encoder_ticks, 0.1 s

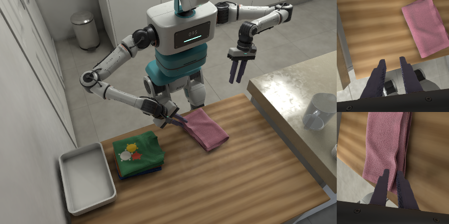R joints 43 73 -56 116 -76 57 27, 394 -190 857, 8 64 -77, 8 -77 -63, 18. L joints 99 53 -83 132 -86 80 72, 377 119 992, 22 -26 -94, -18 -96 22, 31. Torso joints 336. Base. Camera 1084 -624 1952, -56 28 -78, 48 88 -2
2532,2874,1410,3368,1185,2699,2351,18,3170,2647,1109,3547,1064,2959,2863,31,336,0,0,2048

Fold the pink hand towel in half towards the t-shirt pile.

2540,2877,1416,3373,1191,2709,2359,21,3170,2647,1109,3546,1064,2959,2863,31,336,0,0,2048
